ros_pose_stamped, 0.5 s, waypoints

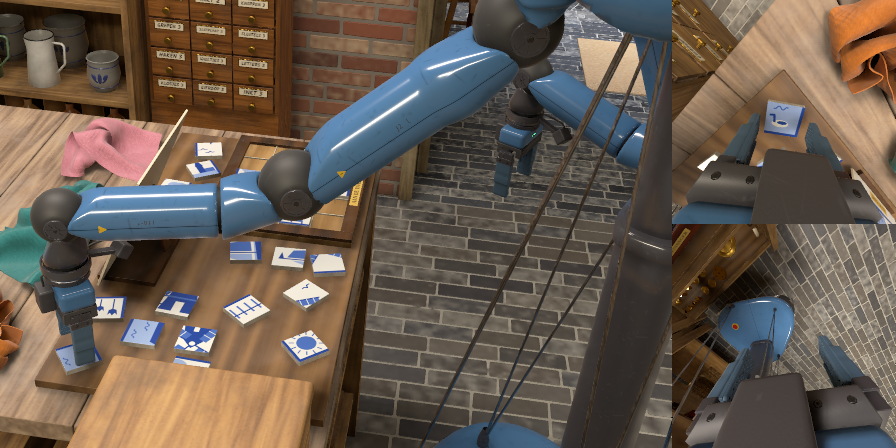R 220 -231 61, 0 0 -100, 0 -100 0, 94. L 528 607 52, 0 0 -100, 91 -41 0, 66. Base. Camera -351 1268 983, 45 -69 -56, -82 -57 5
right_pose: {position: {x: 0.2198, y: -0.2305, z: 0.0615}, orientation: {x: 1.000, y: 0.001, z: 0.000, w: 0.000}}
right_gripper: {position: 0.0940}
left_pose: {position: {x: 0.5277, y: 0.6072, z: 0.0518}, orientation: {x: 0.841, y: 0.541, z: 0.001, w: 0.001}}
left_gripper: {position: 0.0658}
base: {forward: 0.0000, left: 0.0000, turn_left: 0.000}

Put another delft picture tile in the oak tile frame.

left_pose: {position: {x: 0.5278, y: 0.6072, z: 0.0336}, orientation: {x: 0.841, y: 0.541, z: 0.002, w: 0.001}}
base: {forward: 0.0000, left: -0.0001, turn_left: 0.000}
